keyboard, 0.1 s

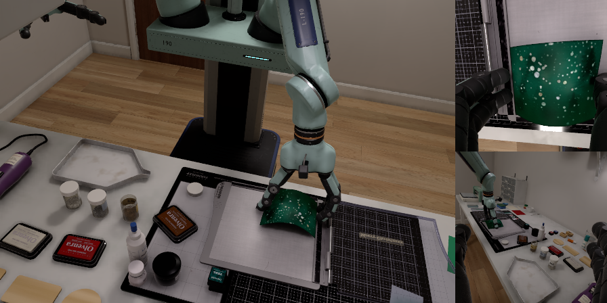R -381 386 913, 62 7 -78, -77 -11 -62, 152, tips 0 -92 177, 15 90 178, -15 90 178. L 209 647 573, 10 97 -20, -97 14 22, 111, tips 0 96 175, 15 -37 178, -15 -37 178. Camera 690, 4 65 76, 100 -5 0

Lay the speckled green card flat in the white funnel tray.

L> d1 x15
